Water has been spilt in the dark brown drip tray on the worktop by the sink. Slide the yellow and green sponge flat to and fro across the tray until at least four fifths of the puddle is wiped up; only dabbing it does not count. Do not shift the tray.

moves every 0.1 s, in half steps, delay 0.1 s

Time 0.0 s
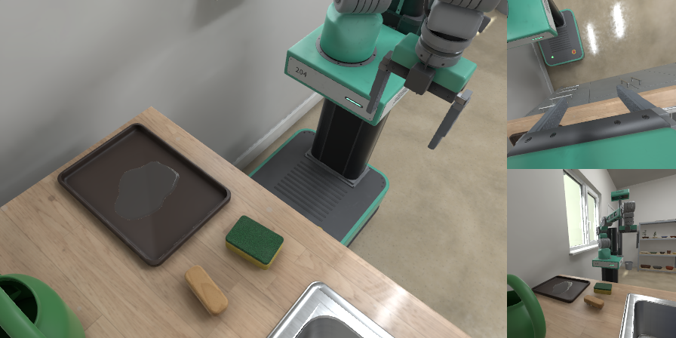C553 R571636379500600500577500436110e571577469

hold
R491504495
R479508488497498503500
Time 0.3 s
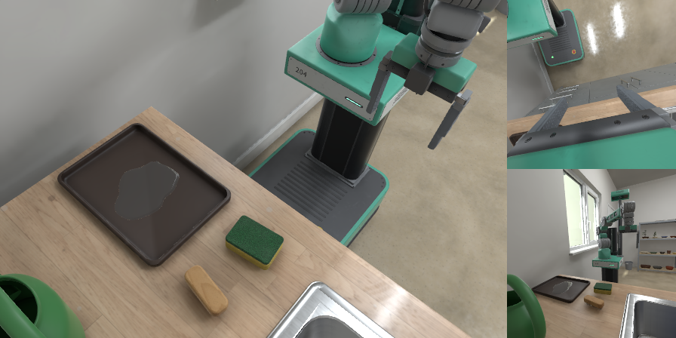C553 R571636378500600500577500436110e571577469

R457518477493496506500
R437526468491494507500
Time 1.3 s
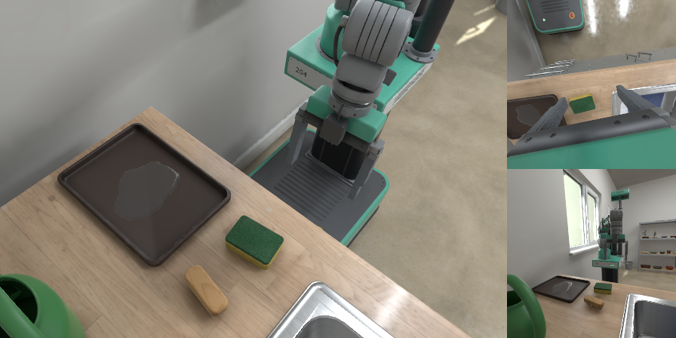C553 R535651359490598485583500444110e564581459

R416544451489494507500
R421550455491496507500
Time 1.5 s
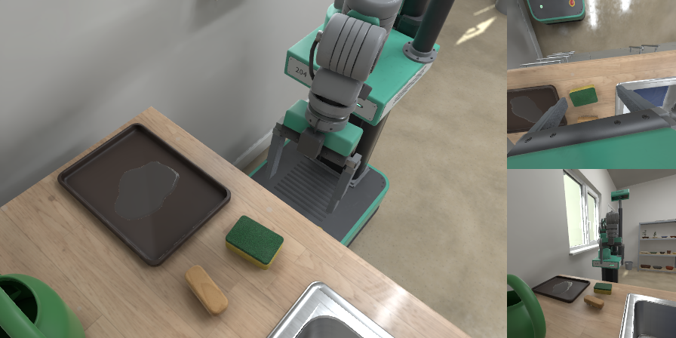C553 R526655354488598482584500446110e561583456

R427558460
R438562466495498502500
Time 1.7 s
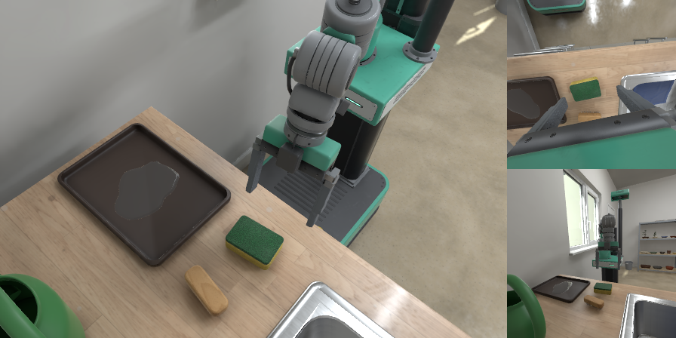C553 R518661349487597479585500447110e558586452

R454558474
R470546484497500501500
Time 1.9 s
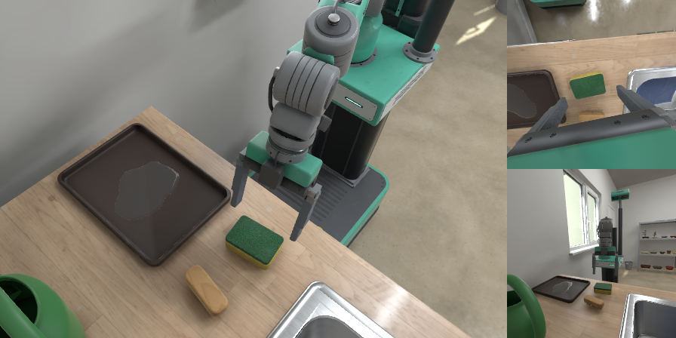C553 R512667346487597479585500448110e555589448

R485528490
hold
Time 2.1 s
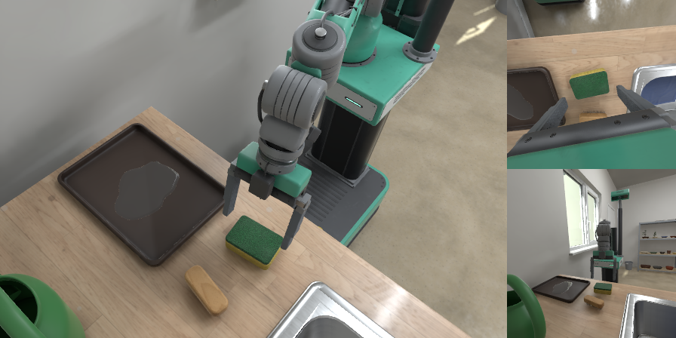C553 R510671345487597478585500448110e554591445

hold
Re500512500
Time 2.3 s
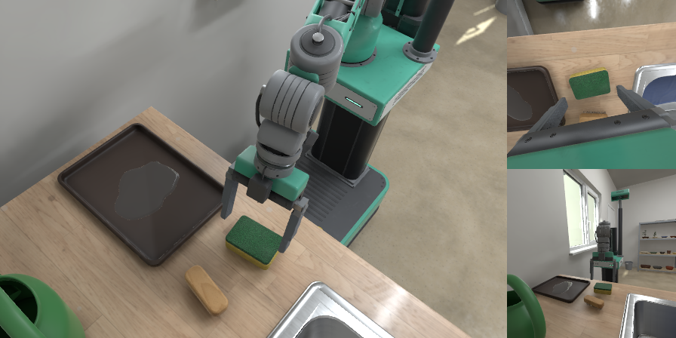C553 R509672344486597478585500448110e553592445

hold
hold
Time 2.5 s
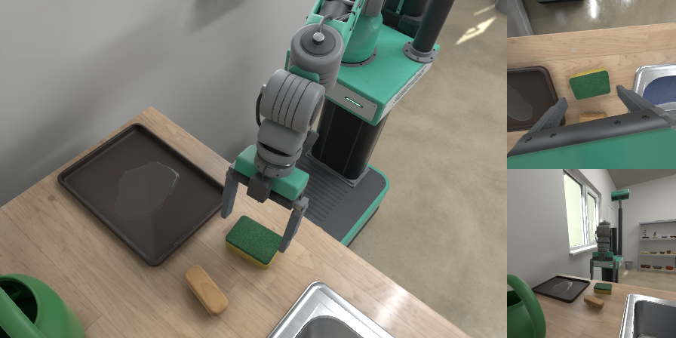C553 R510672345486597478585500448110e553592445

R500500500
R500504500
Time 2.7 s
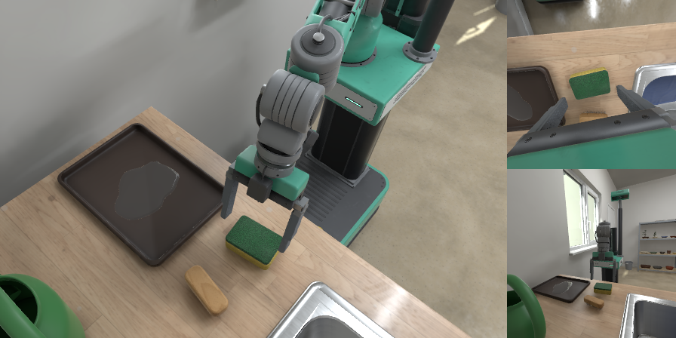C553 R510672344486597478585500448110e553593445

R501516503
R504528506
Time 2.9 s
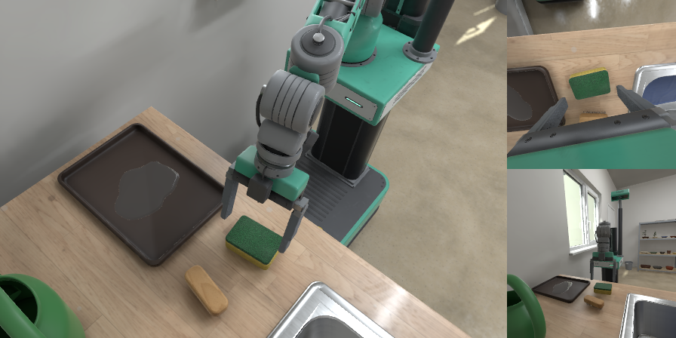C553 R509673344486597478585500448110e553593445

R506542507
R505548504
